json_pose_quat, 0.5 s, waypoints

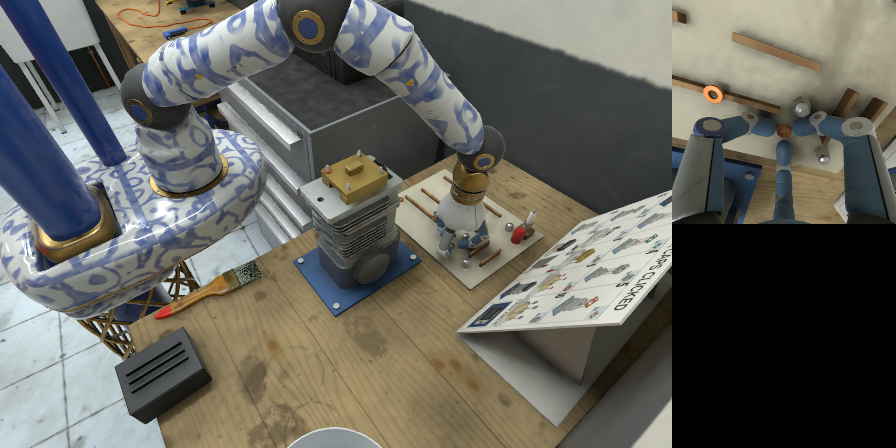R 450 -396 8, 0 0 -100, -22 -98 -1, 21, tips 0 -18 132, 16 9 133, -16 9 132. Base. Camera -11 -678 622, 36 58 -73, 82 -57 -4
{"arm": {"position": [0.450, -0.396, 0.008], "rotation": [0.002, -0.994, 0.109, -0.001], "gripper": 0.021, "thumb": [0.000, -0.018, 0.132], "index": [0.016, 0.009, 0.133], "middle": [-0.016, 0.009, 0.132]}, "base": [0.000, 0.000, 0.000]}

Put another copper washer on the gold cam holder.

{"arm": {"position": [0.449, -0.396, 0.007], "gripper": 0.012, "thumb": [0.000, -0.013, 0.132], "index": [0.012, 0.007, 0.132], "middle": [-0.012, 0.007, 0.132]}}
